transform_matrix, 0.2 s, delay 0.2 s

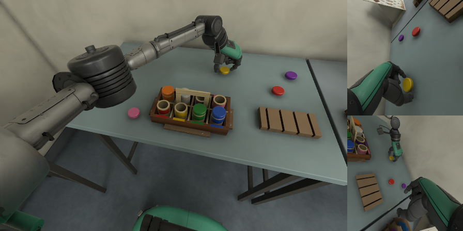R 519 -320 189, 10 -13 -99, 81 58 0, 30, tips 15 16 124, 15 78 126, 7 44 74, -10 40 66, -21 39 59. L 704 -36 19, 24 9 -97, -33 94 1, 30, tips 15 -16 124, 15 -78 125, 7 -44 74, -10 -40 66, -21 -39 60. Base. Camera 159 20 428, 55 18 -81, 24 -97 -5
right matrix: -0.571 0.815 0.099 0.519 0.804 0.580 -0.133 -0.320 -0.166 0.004 -0.986 0.189; gripper: 0.030; thumb: 0.015 0.016 0.124; index: 0.015 0.078 0.126; middle: 0.007 0.044 0.074; ring: -0.010 0.040 0.066; little: -0.021 0.039 0.059
left matrix: -0.910 -0.335 0.243 0.704 -0.322 0.942 0.093 -0.036 -0.260 0.007 -0.966 0.019; gripper: 0.030; thumb: 0.015 -0.016 0.124; index: 0.015 -0.078 0.125; middle: 0.007 -0.044 0.074; ring: -0.010 -0.040 0.066; little: -0.021 -0.039 0.060
base: 0.000 0.000 0.000

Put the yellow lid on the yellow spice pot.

right matrix: -0.571 0.815 0.100 0.519 0.804 0.580 -0.132 -0.320 -0.166 0.004 -0.986 0.189; thumb: 0.015 0.015 0.124
left matrix: -0.910 -0.335 0.244 0.705 -0.322 0.942 0.093 -0.036 -0.261 0.006 -0.965 0.018; gripper: 0.023; thumb: 0.015 -0.021 0.124; index: 0.015 -0.073 0.125; little: -0.021 -0.040 0.059
